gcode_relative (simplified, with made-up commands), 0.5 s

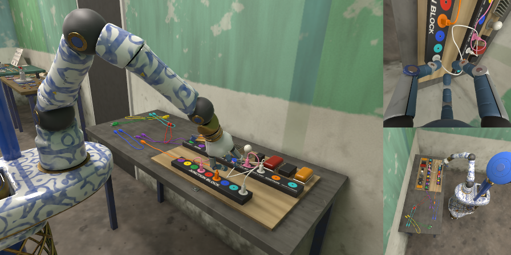R 448 -396 149, 54 -5 -84, 80 -28 53, 25, tips 0 -22 147, 17 10 146, -17 10 146. Base. Camera -144 -814 558, 65 66 -37, 71 -70 1

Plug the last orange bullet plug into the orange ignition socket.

G91 G1 X7.7 Y118.9 Z18.2 A14.5 B8.8 C-9.4 S24.4
